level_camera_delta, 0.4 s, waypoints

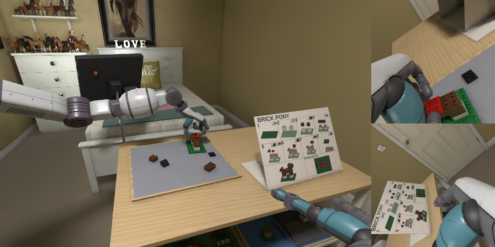R 250 288 273, -15 24 96, 95 31 7, 119, tips 21 -14 152, 30 130 154, 6 130 155. L 55 461 902, 0 100 -3, -97 -1 -23, 19, tips 24 -30 133, 26 -84 135, 9 -55 82. Base. Camera 541, 0 40 92, 100 0 0

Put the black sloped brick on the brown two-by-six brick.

R500501500t500500500m500500500 L496470496504513495508t500505500i499493500m499501511 B500500500
